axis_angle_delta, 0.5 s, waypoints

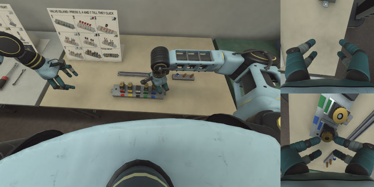R 360 -131 93, 5 -15 -99, 95 31 0, 27, tips 19 -21 109, 19 22 109, -19 21 109, -19 -22 109. L 388 322 165, 0 -22 -98, -100 2 0, 58, tips 19 37 131, 19 -37 131, -19 -36 131, -19 37 131. Base. Camera 112 -4 574, 39 -4 -92, -9 -100 0

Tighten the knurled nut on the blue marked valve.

right position: 0.7 0.4 0.0; rotation: 0.00 0.00 1.00 22.1; gripper: 2.7; thumb: 0.0 0.0 0.0; index: 0.0 0.0 0.0; middle: 0.0 0.0 0.0; ring: 0.0 0.0 0.0
left rotation: -0.97 0.20 0.14 0.2; gripper: 5.8; thumb: 0.0 0.0 0.0; index: 0.0 0.0 0.0; middle: 0.0 0.0 0.0; ring: 0.0 0.0 0.0
base: 0.0 0.0 0.0
